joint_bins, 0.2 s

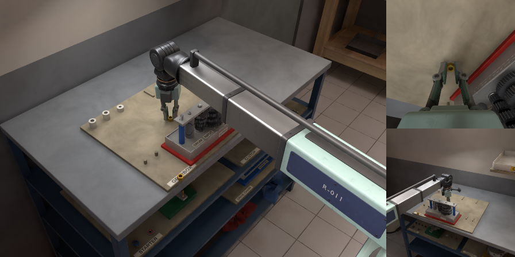R joints 8 90 162 162 -3 -90 -133, 826 -120 37, 0 -5 -100, -81 -58 3, 16. Torso joints 614. Base. Camera 125 540 826, 50 -55 -66, -73 -68 1

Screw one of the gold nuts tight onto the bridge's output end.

128 136 127 127 128 120 127 20 128 128 128 128
